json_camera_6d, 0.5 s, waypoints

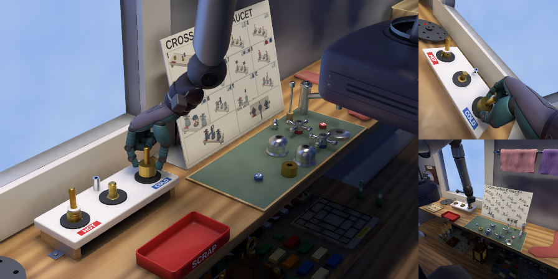R -127 48 1298, -4 92 39, -98 -12 18, 19, tips 14 24 125, 15 72 125, 6 44 73, -10 40 66, -21 39 59. Base. Camera 734, 1 -88 -47
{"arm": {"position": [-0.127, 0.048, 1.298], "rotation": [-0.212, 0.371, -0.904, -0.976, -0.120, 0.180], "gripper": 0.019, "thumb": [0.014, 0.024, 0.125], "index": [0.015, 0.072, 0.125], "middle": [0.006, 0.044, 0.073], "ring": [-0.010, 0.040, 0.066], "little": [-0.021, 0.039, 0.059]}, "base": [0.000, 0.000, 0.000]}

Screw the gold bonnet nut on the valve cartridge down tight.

{"arm": {"position": [-0.129, 0.048, 1.299], "rotation": [-0.341, 0.338, -0.877, -0.939, -0.173, 0.298], "gripper": 0.001, "thumb": [0.019, 0.064, 0.108], "index": [0.020, 0.035, 0.111], "middle": [0.006, 0.044, 0.071], "ring": [-0.010, 0.040, 0.063], "little": [-0.020, 0.039, 0.056]}, "base": [0.000, 0.000, 0.000]}
